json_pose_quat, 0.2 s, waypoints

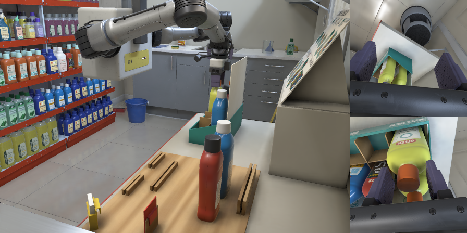R 424 78 191, 0 0 -100, 2 100 0, 52. L 370 320 268, 0 0 -100, 91 42 0, 94. Camera 716 -1134 461, -35 88 -32, 93 37 2
{"right": {"position": [0.424, 0.078, 0.191], "rotation": [0.001, -0.009, -1.000, 0.001], "gripper": 0.052}, "left": {"position": [0.370, 0.320, 0.268], "rotation": [0.000, -0.537, -0.844, 0.000], "gripper": 0.094}}

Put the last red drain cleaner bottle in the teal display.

{"right": {"position": [0.424, 0.078, 0.203], "rotation": [0.000, -0.014, -1.000, -0.003]}, "left": {"rotation": [-0.001, -0.533, -0.846, 0.001]}}
